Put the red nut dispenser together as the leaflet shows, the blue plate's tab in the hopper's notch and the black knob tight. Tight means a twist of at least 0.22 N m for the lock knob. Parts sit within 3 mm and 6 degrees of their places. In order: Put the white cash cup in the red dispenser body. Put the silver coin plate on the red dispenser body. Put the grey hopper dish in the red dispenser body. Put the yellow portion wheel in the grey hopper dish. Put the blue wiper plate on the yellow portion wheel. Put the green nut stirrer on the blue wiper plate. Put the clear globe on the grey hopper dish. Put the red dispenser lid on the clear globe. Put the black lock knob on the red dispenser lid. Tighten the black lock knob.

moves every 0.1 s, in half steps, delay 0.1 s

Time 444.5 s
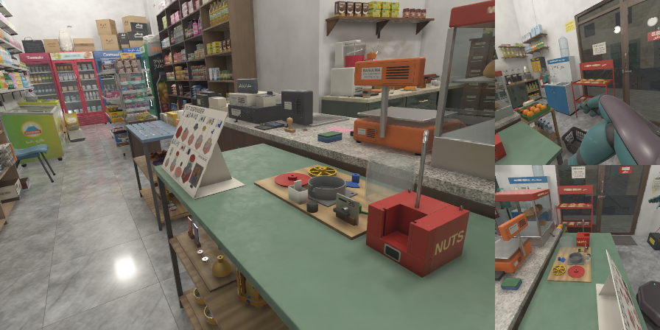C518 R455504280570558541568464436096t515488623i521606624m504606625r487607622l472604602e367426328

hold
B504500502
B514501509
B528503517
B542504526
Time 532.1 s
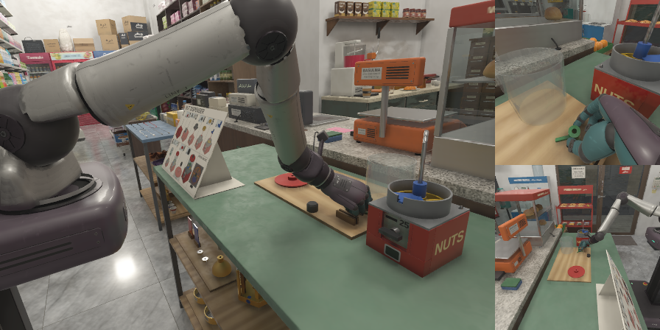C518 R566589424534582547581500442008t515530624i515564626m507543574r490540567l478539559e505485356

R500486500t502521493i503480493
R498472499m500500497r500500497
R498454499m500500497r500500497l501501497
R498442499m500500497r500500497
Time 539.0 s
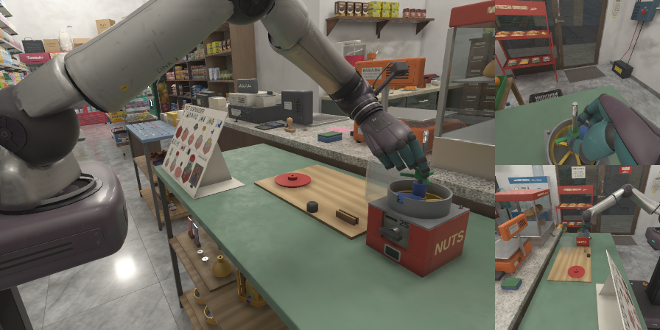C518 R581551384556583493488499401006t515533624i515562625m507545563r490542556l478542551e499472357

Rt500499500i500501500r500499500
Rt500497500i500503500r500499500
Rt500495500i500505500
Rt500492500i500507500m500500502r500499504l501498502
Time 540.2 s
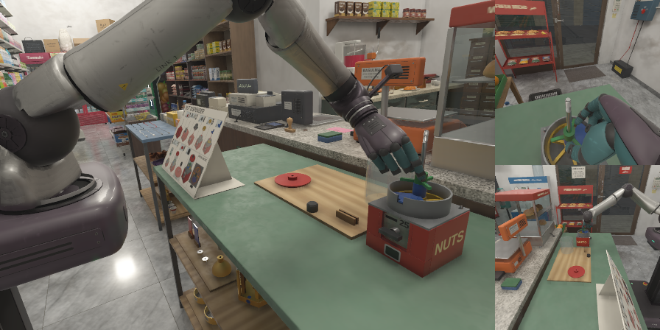C518 R577551385556583493489499401021t515522624i515573625m506543573r490540565l479539559e498470357

R483454577502470491500t500478500i500521499
R511470597503458490500t500485498i500512498
R526478610503454487500i500506499
R531480614504450485500
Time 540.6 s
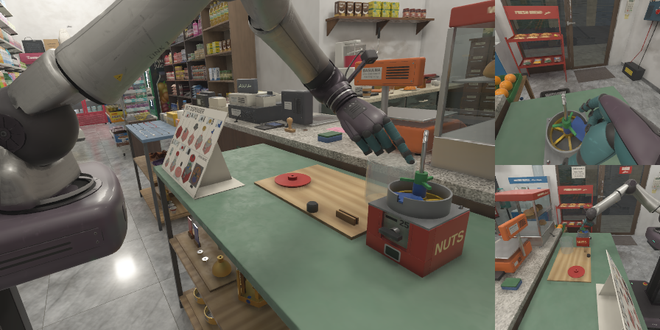C518 R573543396560580502503500400067t515491624i515603625m506543574r490540566l479539559e495464358

R531480614504450485500
R532482612504450485500t500499500
R535482612504452485500
R532502602506456487500
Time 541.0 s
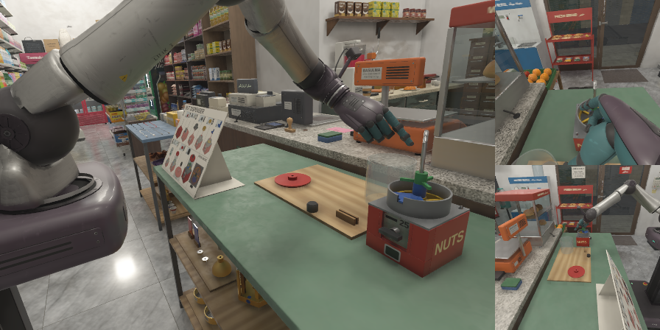C518 R578540415562576520530501405072t515488623i515606624m506543574r490540566l479539559e494465362

R531538585505464488500
R521568559504474493500
R516578534
R507560514
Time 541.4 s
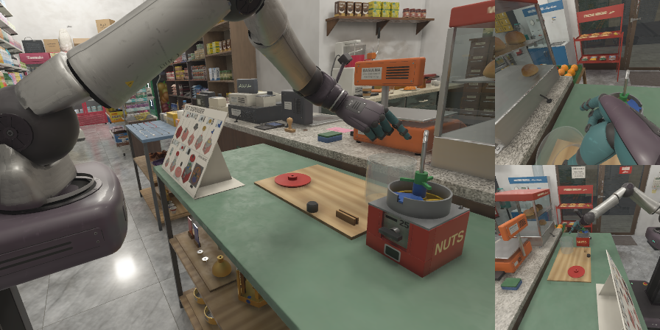C518 R583544431561571535550500413072t515488623i515606624m506543574r490540566l479539559e497470367

R503536503501498498500
hold
hold
hold
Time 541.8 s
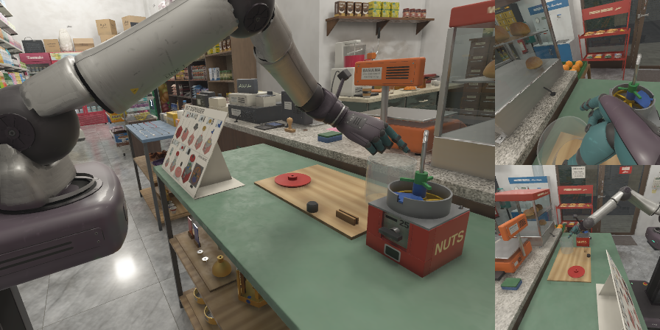C518 R584552433561570537552500415072t515488623i515606624m506543574r490540566l479539559e499475369

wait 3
Rt500499500i500501500m500501502
Rt500494497i501508496m499502511r499501504l500500502
Rt498486492i503516491m498526534r498507527l500500515
Rt501481488i505519488m498565538r495542548l496520540
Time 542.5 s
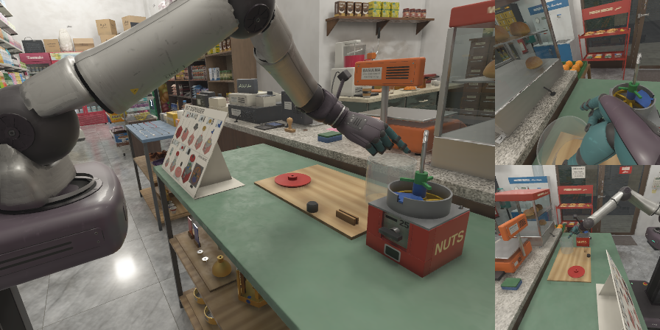C518 R585552433561570537552500415075t515486622i515607623m506544577r490540566l479539560e499475369

Rt502482486i505519486m499580522r498574539l492562539
Rt500488490i503511490m500560503r499578515l489584510
Rt500494494i502506493m500528494l492564490
Rt498498498m500511495r501519493l498531480
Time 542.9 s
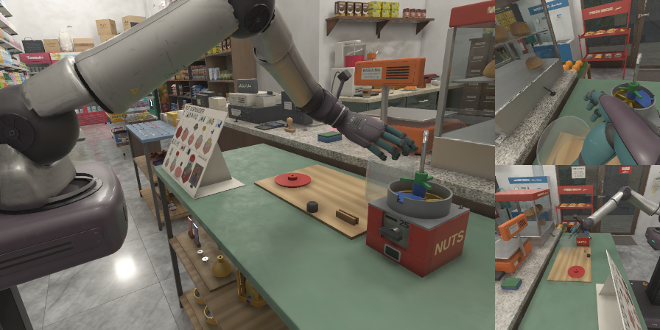C518 R585552433561570537552500415096t516465608i521627610m504619613r487605615l471592605e499475369

Rt500500499m500506497r500511494l501509490
R503510500t500503503i500499501m500502500r500502500l502501498
R511530506t501504503i500497502m500498502
R521552512i500496504m500496504r500496504l501498502
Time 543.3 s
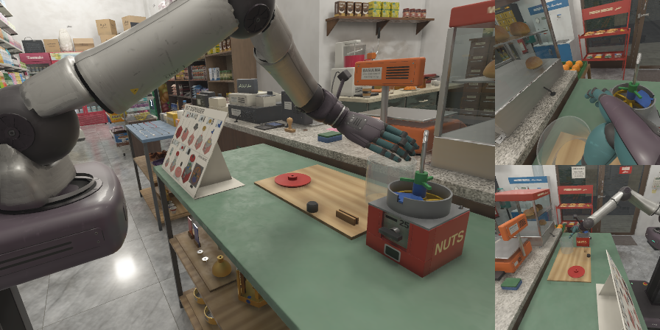C518 R585552433561570537552500415096t515464607i521629607m504630609r488629606l469623585e499475369

R526564516t500505504i500496504m500495504r500496503l501500501
R527562517501500498500i500496504m500496504
R524552515i500496503l500499502
R520536511t500502502i500494504m500495504r500496503l501496504
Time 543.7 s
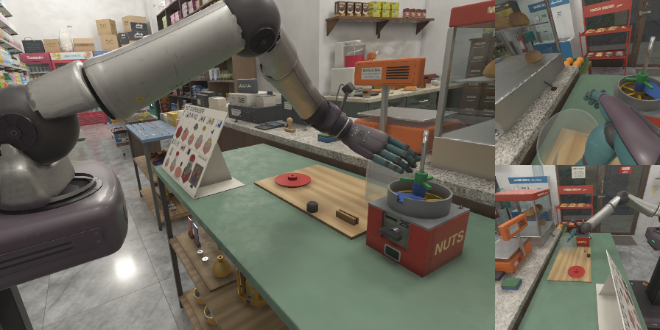C518 R589561435561570537552500415096t515469611i521625612m504624613r488624610l470622587e501483373

Rt500502502i500495504m500494504r500496503l501495505
R504506501500500500500t500502502i500495504m500494504r500496503l501496504
Rt500497498i500496503m500495503r500496503l501497503
Ri500494504m500495504r500496503l500496504
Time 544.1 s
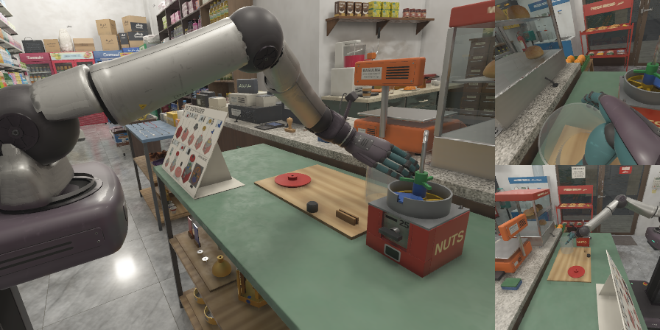C518 R591566437561570538552500415096t515472614i521619616m504618618r488619613l471617592e502488376

Ri500494503m500495503r500496503l500495504
Ri500495503m500495503r500496503l500495504
Ri500500499m500494503r500496503l500495504
Ri500501499r500495503l500495504
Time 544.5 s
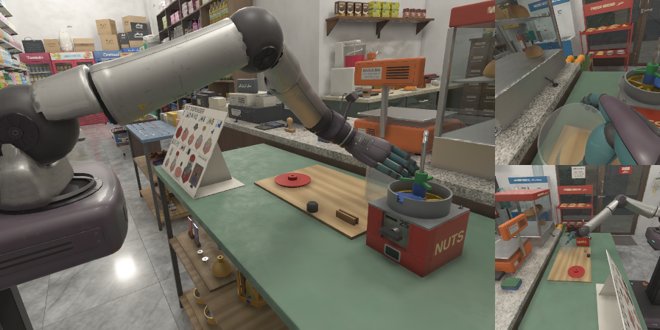C518 R591566437561570537552500415096t515468611i521614619m504613622r488615617l472612597e502488376

Rt500501500i500499500m499500500r500494503l500494504
Rt500506503i500496502m500499499
Rt500511507i499493504m500497500
Rt500514508i499491504m500495501
